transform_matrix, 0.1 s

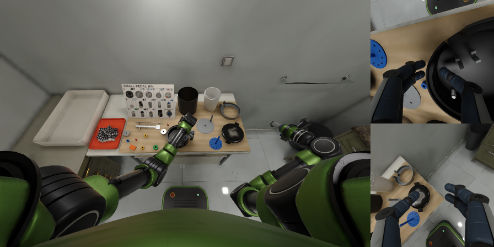R 424 -501 1182, 56 -26 -79, -63 -75 -20, 50, tips 0 -34 146, 12 33 147, -12 33 147. L 513 -23 902, -6 -28 -96, 20 94 -29, 28, tips 0 23 146, 12 -22 147, -12 -22 147. Base. Head 0 58. Camera 102 -2 1762, 53 0 -85, 0 -100 0
right matrix: 0.543 -0.626 0.560 0.424 -0.605 -0.754 -0.255 -0.501 0.582 -0.201 -0.788 1.182; gripper: 0.050; thumb: 0.000 -0.034 0.146; index: 0.012 0.033 0.147; middle: -0.012 0.033 0.147
left matrix: -0.977 0.205 -0.064 0.513 0.215 0.935 -0.282 -0.023 0.002 -0.289 -0.957 0.902; gripper: 0.028; thumb: 0.000 0.023 0.146; index: 0.012 -0.022 0.147; middle: -0.012 -0.022 0.147
base: 0.000 0.000 0.000
head: 0.000 1.012

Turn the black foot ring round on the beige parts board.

right matrix: 0.543 -0.626 0.560 0.424 -0.605 -0.754 -0.256 -0.501 0.583 -0.200 -0.788 1.182; thumb: 0.000 -0.034 0.145
left gripper: 0.017; thumb: 0.000 0.017 0.146; index: 0.012 -0.016 0.147; middle: -0.012 -0.017 0.147
